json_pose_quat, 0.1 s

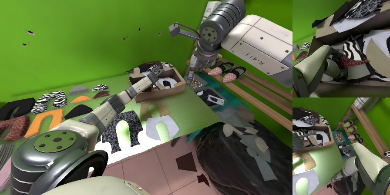R 511 43 327, 0 0 -100, 100 0 0, 96, tips 15 -12 123, 21 106 124, 4 106 125, -13 107 122, -28 104 102. L 598 302 41, 14 -11 -98, -37 -93 5, 31, tips 15 -22 124, 24 -69 125, 7 -68 125, -10 -40 66, -22 -39 60. Camera 109 39 568, 59 33 -74, 49 -87 0
{"right": {"position": [0.511, 0.043, 0.327], "rotation": [0.000, -0.707, -0.707, 0.000], "gripper": 0.096, "thumb": [0.015, -0.012, 0.123], "index": [0.021, 0.106, 0.124], "middle": [0.004, 0.106, 0.125], "ring": [-0.013, 0.107, 0.122], "little": [-0.028, 0.104, 0.102]}, "left": {"position": [0.598, 0.302, 0.041], "rotation": [0.039, 0.979, -0.184, 0.081], "gripper": 0.031, "thumb": [0.015, -0.022, 0.124], "index": [0.024, -0.069, 0.125], "middle": [0.007, -0.068, 0.125], "ring": [-0.010, -0.040, 0.066], "little": [-0.022, -0.039, 0.060]}}

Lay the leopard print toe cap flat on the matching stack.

{"left": {"position": [0.597, 0.301, 0.040], "rotation": [0.040, 0.979, -0.184, 0.081], "gripper": 0.022, "thumb": [0.015, -0.027, 0.124], "index": [0.024, -0.064, 0.125], "middle": [0.007, -0.063, 0.125], "little": [-0.021, -0.039, 0.060]}}
